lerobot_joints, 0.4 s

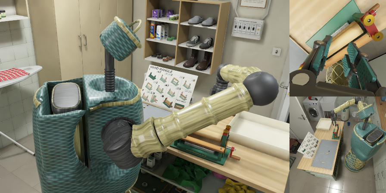R joints 121 17 70 101 -57 -76 86, 641 111 247, -8 1 -100, -20 -98 0, 36. Torso joints 627. Base. Camera -95 -1025 908, 25 87 -41, 96 -26 4
{"j1.pos": 121.4, "j2.pos": 16.7, "j3.pos": 69.8, "j4.pos": 101.0, "j5.pos": -56.6, "j6.pos": -76.2, "j7.pos": 85.6, "grip.pos": 32, "t1.pos": 627.3, "forward.pos": 0.0, "left.pos": 0.0, "turn_left.pos": 0.0}

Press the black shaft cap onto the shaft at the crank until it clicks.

{"j1.pos": 123.2, "j2.pos": 15.7, "j3.pos": 69.4, "j4.pos": 103.2, "j5.pos": -60.4, "j6.pos": -74.5, "j7.pos": 86.5, "grip.pos": 32, "t1.pos": 627.4, "forward.pos": 0.0, "left.pos": 0.0, "turn_left.pos": 0.0}
